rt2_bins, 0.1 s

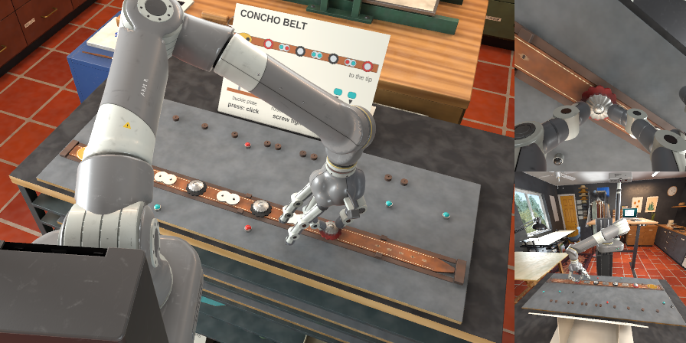R 373 -349 49, 0 0 -100, -24 97 0, 20, tips 0 -24 175, 30 100 174, 0 19 177, -30 101 174. Base. Camera -344 -231 958, 69 5 -73, 7 -100 1

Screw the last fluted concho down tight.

0 127 128 128 129 129 166 209 128 126 128 128 128 128 128 129 128 128 128 128 128 128 128
